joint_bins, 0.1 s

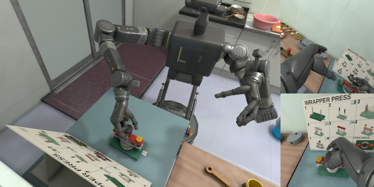R joints 122 47 -120 98 64 -29 106, 648 -156 913, 21 64 -74, 94 -33 -1, 29, tips 14 16 124, 15 75 125, 6 43 74, -10 40 65, -21 39 60. L joints 63 35 -16 131 36 -89 101, 535 159 1093, 55 -73 -40, -82 -57 -9, 96, tips 15 12 123, 21 -106 124, 4 -106 125, -13 -107 122, -28 -104 102. Torso joints 177. Camera 998 -26 1515, -68 -20 -71, -34 94 6

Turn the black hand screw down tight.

132 142 125 134 134 131 115 68 127 127 128 128 128 128 128 128 128 128 128 128 128 128 128 128 128 128 128 128 128 128 255 128 128 128 128 128 128 128 128 128 128 128 128 128 128 128 128
